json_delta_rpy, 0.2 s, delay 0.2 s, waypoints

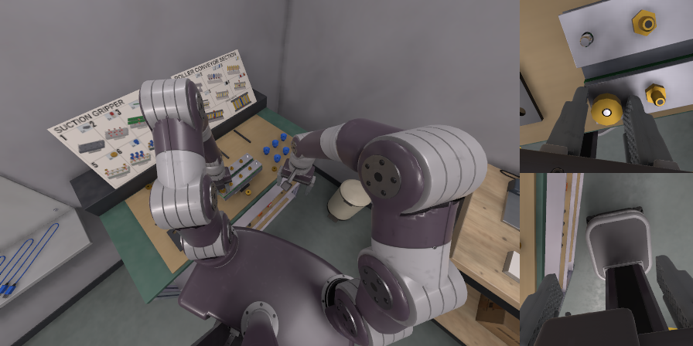R 348 36 1062, 0 0 -100, 0 -100 0, 94. L 276 317 960, -1 0 -100, 68 -73 -1, 36. Base. Camera 7 29 1629, 51 21 -83, 38 -92 0

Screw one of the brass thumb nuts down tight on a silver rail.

{"right": {"position": {"x": -0.6, "y": 0.2, "z": 0.2}, "rotation": {"roll": 0.1, "pitch": -0.1, "yaw": 0.0}}, "left": {"position": {"x": -0.2, "y": -0.2, "z": 0.9}, "rotation": {"roll": -0.1, "pitch": 0.1, "yaw": 31.0}}, "base": {"forward": 0.4, "left": -0.1, "turn_left": 0.0}}
